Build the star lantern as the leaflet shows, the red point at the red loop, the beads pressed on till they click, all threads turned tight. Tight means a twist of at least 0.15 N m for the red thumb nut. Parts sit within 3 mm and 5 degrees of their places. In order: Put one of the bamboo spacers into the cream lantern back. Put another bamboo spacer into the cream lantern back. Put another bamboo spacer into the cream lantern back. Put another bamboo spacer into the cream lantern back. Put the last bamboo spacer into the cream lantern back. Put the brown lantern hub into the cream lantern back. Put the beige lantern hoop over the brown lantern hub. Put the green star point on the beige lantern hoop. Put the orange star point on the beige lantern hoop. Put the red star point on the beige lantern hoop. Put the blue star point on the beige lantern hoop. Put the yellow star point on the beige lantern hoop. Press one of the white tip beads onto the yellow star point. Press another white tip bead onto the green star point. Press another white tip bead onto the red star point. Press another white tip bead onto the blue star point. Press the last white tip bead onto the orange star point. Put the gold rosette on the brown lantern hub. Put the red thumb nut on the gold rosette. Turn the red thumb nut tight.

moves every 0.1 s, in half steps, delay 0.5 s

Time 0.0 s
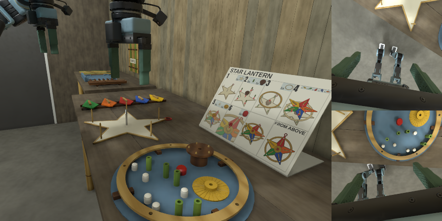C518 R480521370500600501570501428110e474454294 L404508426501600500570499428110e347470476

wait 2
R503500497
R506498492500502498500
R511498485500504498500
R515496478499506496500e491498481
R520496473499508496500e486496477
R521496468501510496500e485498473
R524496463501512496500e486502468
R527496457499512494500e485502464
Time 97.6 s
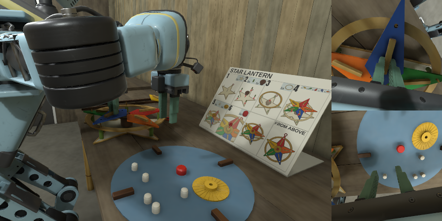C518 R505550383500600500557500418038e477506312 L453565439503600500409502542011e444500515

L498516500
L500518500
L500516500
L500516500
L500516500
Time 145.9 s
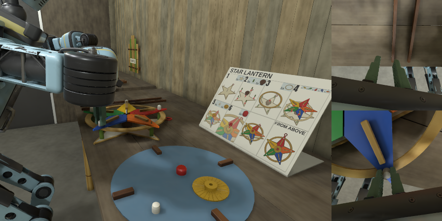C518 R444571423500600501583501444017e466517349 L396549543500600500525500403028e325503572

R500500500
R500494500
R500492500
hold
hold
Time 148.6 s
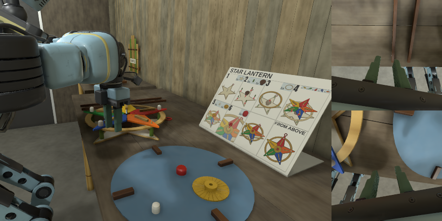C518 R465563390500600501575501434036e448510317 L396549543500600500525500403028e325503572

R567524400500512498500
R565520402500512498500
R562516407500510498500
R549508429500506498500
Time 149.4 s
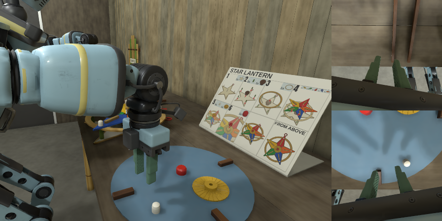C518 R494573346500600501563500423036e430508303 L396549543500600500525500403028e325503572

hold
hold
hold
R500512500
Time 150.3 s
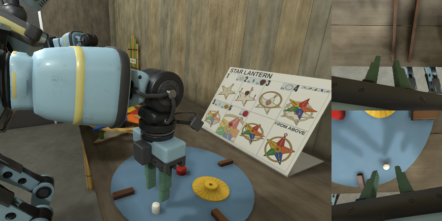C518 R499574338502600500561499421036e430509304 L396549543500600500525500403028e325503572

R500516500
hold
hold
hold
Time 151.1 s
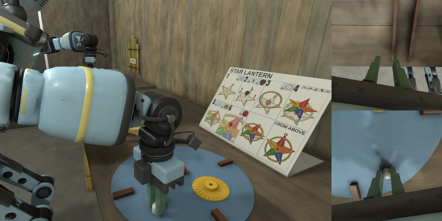C518 R499584338501600500561499421017e432510305 L396549543500600500525500403028e325503572

R490464589500464502500
R489464608500458502500
R488468614500456500500
R487472616500454500500
R487476618500454500500e558508552
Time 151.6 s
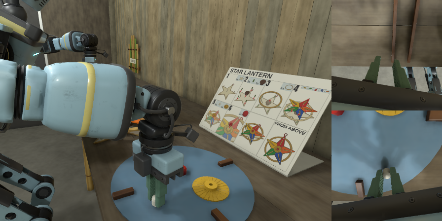C518 R499581342501600500567499426017e432510305 L396549543500600500525500403028e325503572

R487480618500456502500
R487480618500456502500
R487482618500454502500
R488484620500454500500
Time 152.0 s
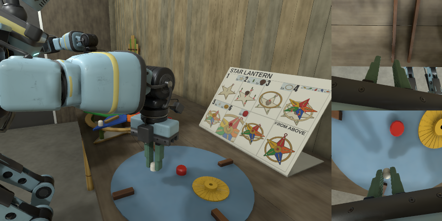C518 R496574365501600500587499450017e440512310 L396549543500600500525500403028e325503572

R488486620500456500500
R487488618500456500500e546504590
R486490614502456500500e541498593
R486494606502460500500e532500589
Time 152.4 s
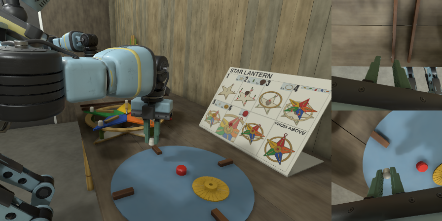C518 R493569391500600500598500482017e452515323 L396549543500600500525500403028e325503572

R490498580500470500500e521504571
R496498550500480500500e513498546
R497500523e505502521
Re501500506
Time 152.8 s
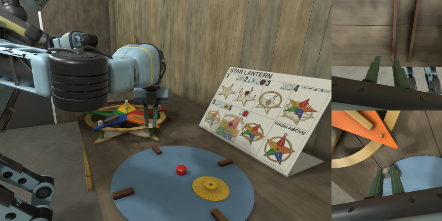C518 R490567416500600500599500516017e463517342 L396549543500600500525500403028e325503572

hold
hold
R508504500
R516510498
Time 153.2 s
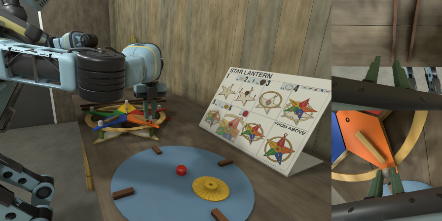C518 R488566432500600500594500535017e468517357 L396549544500600500525500403028e325503572

R512516497
R504518499
R500518500501500498500
R500518500
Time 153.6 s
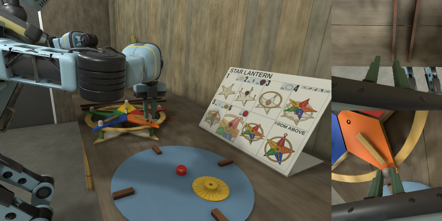C518 R488566432500600500594500535017e469517358 L396549543500600500525500403028e325503572

R500516500500500500500
R502516500
R500520500
R500522500
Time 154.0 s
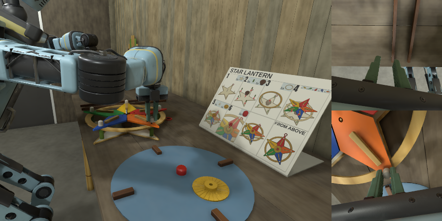C518 R490569432500600501594500535017e468518358 L396549543500600500525500403028e325503572

R502522500
R502524500
hold
hold
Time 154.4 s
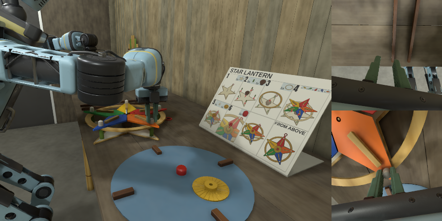C518 R490570432501600501594499535017e468519358 L396549543500600500525500403028e325503572

hold
R502516500
R502508500
R502500500
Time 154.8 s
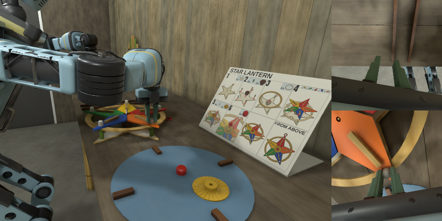C518 R490570432501600501594499535017e468519358 L396549543500600500525500403028e325503572

R502494500
R502492500
hold
hold
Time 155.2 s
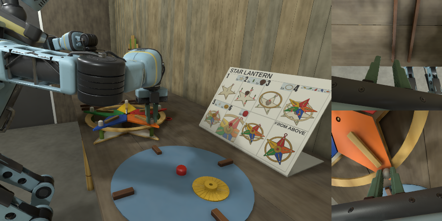C518 R490571432500600501594499535016e468519358 L396549543500600500525500403028e325503572

hold
R500504500
R500508500500500500511
hold
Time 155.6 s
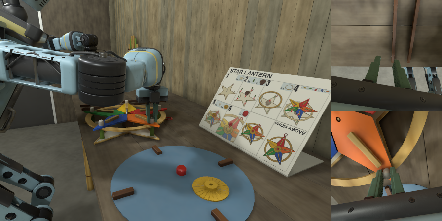C518 R490570432500600501594499535016e468519358 L396549543500600500525500403028e325503572

hold
hold
R500498500
R500486500
R501470498500502500523
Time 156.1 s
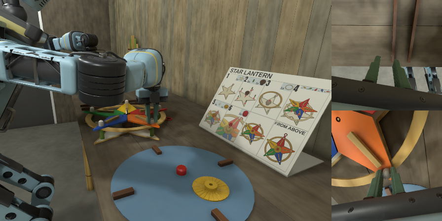C518 R491571432501600501594499535025e468519358 L396549543500600500525500403028e325503572

R508462482500510500500
R519464460500522500500
R539478431500536500500e488482451
R554492407500546500500
R557506396500550500500
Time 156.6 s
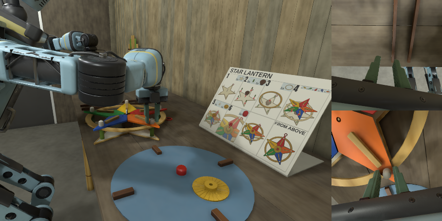C518 R491570432500600501594499535027e468519358 L396549543500600500525500403028e325503572

R557516396500550500500
R559520395500550500500
R559522395500550500500
R559524395500550500500e481496463
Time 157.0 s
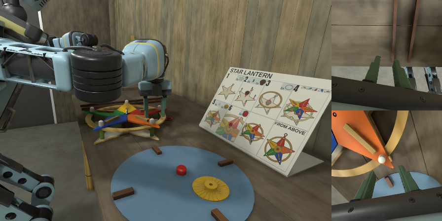C518 R495563424501600501598499520050e467515352 L396549544500600500525500403028e325503572

R560524397500550498500
R560522397500550498500
R557522396500548500500
R556518398500548500500
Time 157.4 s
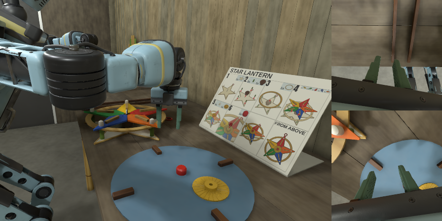C518 R508565401501600501598499483050e462515339 L396549543500600500525500403028e325503572

R554514407500544498500
R541508431500534498500
R525504457498522499500
R512500481
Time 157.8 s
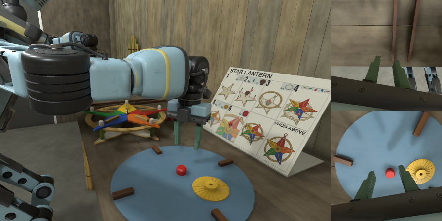C518 R521570379501600500585500448050e459516332 L396549543500600500525500403028e325503572

hold
hold
R500500500500500500500
hold
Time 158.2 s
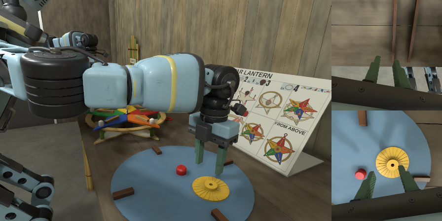C518 R532573359501600501564500424050e459517333 L396549543500600500525500403028e325503572

R500502500
R500514502
R500526502
R500538500e500506502
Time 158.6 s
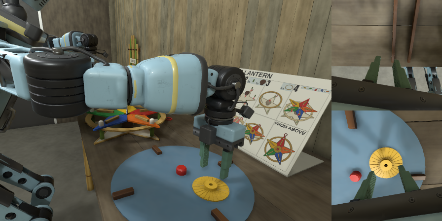C518 R533573356501600500561499421050e459517333 L396549543500600500525500403028e325503572

R500544500
R498540500
R498530500500500500460
R500516500500500500460
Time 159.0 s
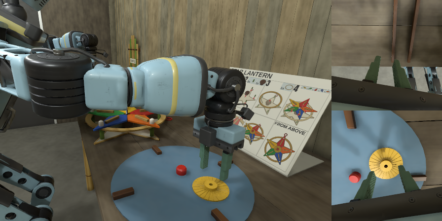C518 R533575356501600500561499421050e459517334 L396549543500600500525500403028e325503572

R500506502500500500460
hold
R500502500
hold
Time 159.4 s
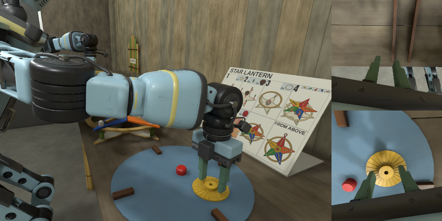C518 R533584356501600500561499421048e459519334 L396549543500600500525500403028e325503572

hold
R496484507
R486466520500498500500
R469448544500494500500
R451444569500492502500
R439448589500492502500
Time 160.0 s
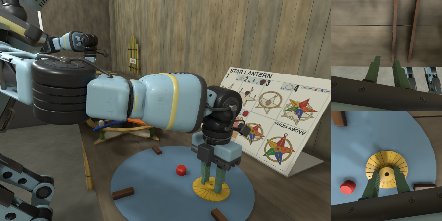C518 R533585357501600499561499421030e459520335 L396549543500600500525500403028e325503572

R434458596502492501500e496486493
R431466601502490501500e503488503
R430472603500490502500e510492514
R428478604500492502500
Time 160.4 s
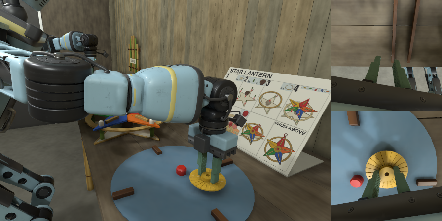C518 R530579361501600499563499422030e458518332 L396549543500600500525500403028e325503572

R428484604500492502500
R428484604500490500500
R430488603500490500500
R430490603500492502500e526502558
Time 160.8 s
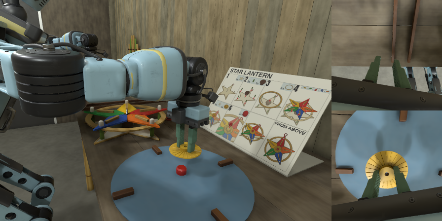C518 R516569381501600500568499426030e457515330 L396549543500600500525500403028e325503572

R430492603500492502500e526502564
R430494603500492500500e525502572
R428498604500490500500e523504581
R428498604502490500500e519506590
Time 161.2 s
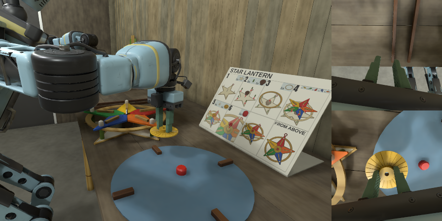C518 R501565403501600500572499431030e461516337 L396549543500600500525500403028e325503572

R430498603502492500500e515504589
R431504601502492501500
R436504595500492502500
R450504574500494500500
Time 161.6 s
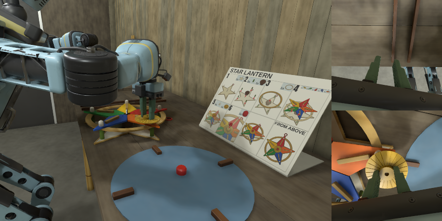C518 R485563426501600500576500436030e467516351 L396549543500600500525500403028e325503572

R468504547
R485504522502498500500
hold
hold
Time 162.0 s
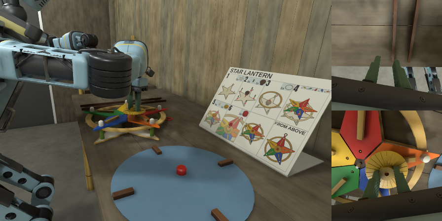C518 R470563448500600501581500441030e470517371 L396549543500600500525500403028e325503572

hold
R500502498
R499506496498500500500
R499512496
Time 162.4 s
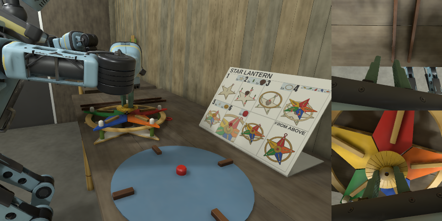C518 R462564459500600501582500443030e470519383 L396549543500600500525500403028e325503572

R500518498
R500520500
R500522500
R500520500
R500518500
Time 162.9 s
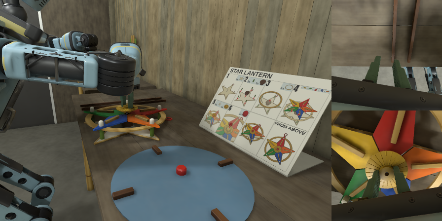C518 R462565459500600501582500443030e470519383 L396549543500600500525500403028e325503572

R500510500
hold
hold
R500504500500500500516
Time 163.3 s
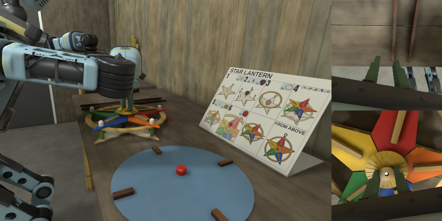C518 R462568459500600500582500443030e469521383 L396549543500600500525500403028e325503572

hold
hold
hold
R502492500
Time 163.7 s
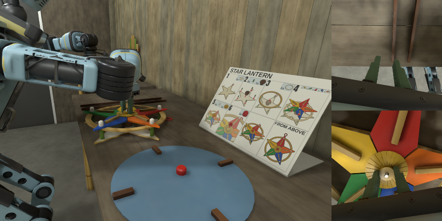C518 R462571459500600500582500443030e469522382 L396549543500600500525500403028e325503572

R501478498
R510464483500502500500
R525456459500506500503e507470459
R544462434500508500500
R555480413500510500500
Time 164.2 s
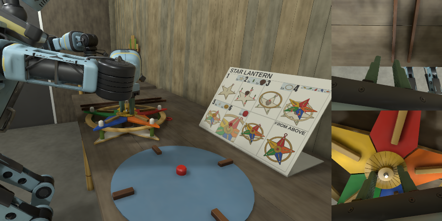C518 R462571459500600500582500443046e469522382 L396549543500600500525500403028e325503572

R561496401500510500500
R562508399500510500500
R562514399500510500500e480496408
R562518399498510500500
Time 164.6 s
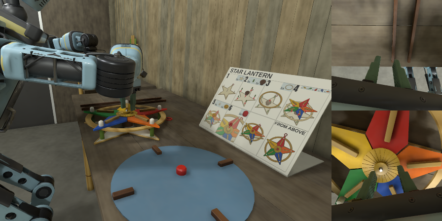C518 R464564455500600500581500442049e470519378 L396549544500600500525500403028e325503572

R563520401498510500500
R561524401500510500500
R561524401500510500500
R563524401500510500500
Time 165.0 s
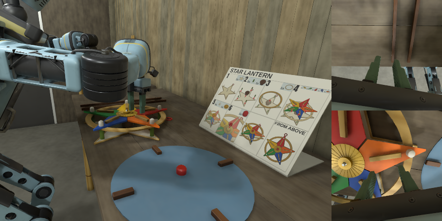C518 R477562435501600501577500436049e469517359 L396549543500600500525500403028e325503572

R563522401500510498500e474492453
R563522401500512498500
R561518403500510500500
R559518404500510500500
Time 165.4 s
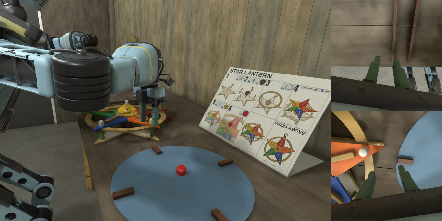C518 R491567413500600500572500430049e463517341 L396549543500600500525500403028e325503572

R551510420500508498500
R536506442498506499500
R519502469
R507500488500502500500
